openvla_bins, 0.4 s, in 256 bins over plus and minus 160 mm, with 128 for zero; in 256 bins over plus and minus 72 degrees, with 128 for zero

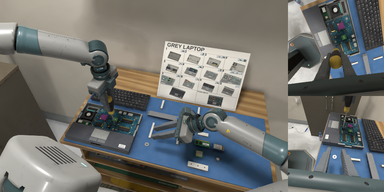R 50 153 906, -76 28 59, 27 -68 68, 32. L -143 38 902, 5 69 72, 44 -67 60, 29. Base. Camera 1696, 0 -70 -72

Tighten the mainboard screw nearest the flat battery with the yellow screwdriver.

128 128 128 128 128 128 64 127 127 129 128 126 127 39 128 128 128
